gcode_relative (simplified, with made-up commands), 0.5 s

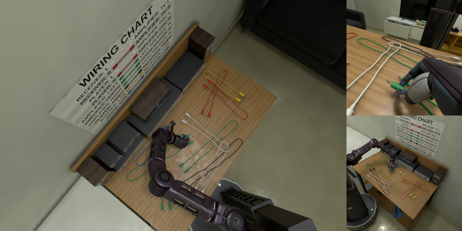R 81 -561 40, -44 -24 -87, -47 88 0, 2, tips 13 29 104, 13 49 106, 5 37 54, -8 34 49, -18 34 44. Base. Camera 208 -425 1240, -9 -23 -97, -93 37 0

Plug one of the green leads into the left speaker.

G91 G1 X0.4 Y0.0 Z42.2 A0.0 B0.0 C0.0 S0.0
M100 (ring) 0.1 1.3 -1.2
M100 (little) -0.3 0.9 -0.8
